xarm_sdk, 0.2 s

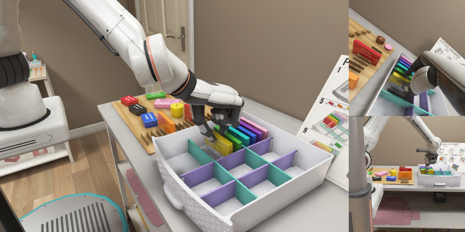R 546 -421 83, 18 0 -98, 98 -2 18, 2, tips 22 51 176, 22 84 178, 9 64 89, -14 61 79, -31 59 72. Base. Camera 214 -832 406, 40 80 -45, 88 -47 -5
arm.set_servo_cartesian([546.5, -420.7, 83.2, 169.9, -0.3, 89.0])
arm.set_gripper_position(13)
arm.move_thumb(21.5, 50.5, 176.2)
arm.move_index(22.5, 84.1, 178.2)
arm.move_middle(9.2, 63.6, 89.1)
arm.move_ring(-14.3, 61.1, 79.5)
arm.move_little(-31.1, 59.2, 72.4)
base.move(0.0, 0.0, 0.0)

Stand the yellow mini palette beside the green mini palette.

arm.set_servo_cartesian([546.3, -420.9, 89.9, 169.9, -0.2, 88.9])
arm.set_gripper_position(36)
arm.move_thumb(22.5, 47.4, 176.2)
arm.move_index(22.5, 86.6, 178.2)
arm.move_middle(9.2, 63.6, 88.9)
arm.move_ring(-14.7, 61.2, 79.2)
arm.move_little(-30.4, 58.7, 73.1)
